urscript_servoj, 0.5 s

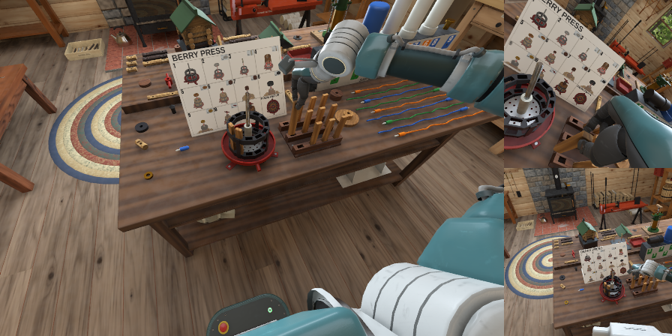R joints 113 69 -114 108 69 -58 50, 568 -299 241, 0 0 -100, 100 -7 0, 0, tips 15 36 124, 16 59 125, 6 44 64, -10 42 57, -21 40 52. Torso joints 717. Base. Camera 122 -27 628, 55 -17 -82, -29 -96 0
servoj([1.9676, 1.2039, -1.9933, 1.8777, 1.2015, -1.0146, 0.8692])
rq_move(255)
set_thumb([0.015, 0.036, 0.124])
set_index([0.016, 0.059, 0.125])
set_middle([0.006, 0.044, 0.064])
set_ring([-0.010, 0.042, 0.057])
set_little([-0.021, 0.040, 0.052])
set_torso([0.717])
set_base([0.000, 0.000, 0.0000])

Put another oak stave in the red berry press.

servoj([2.0211, 0.9430, -1.9093, 1.9272, 1.2141, -1.2527, 1.2325])
set_thumb([0.016, 0.045, 0.121])
set_index([0.018, 0.050, 0.122])
set_middle([0.006, 0.045, 0.063])
set_ring([-0.010, 0.042, 0.056])
set_little([-0.021, 0.041, 0.051])
set_torso([0.719])
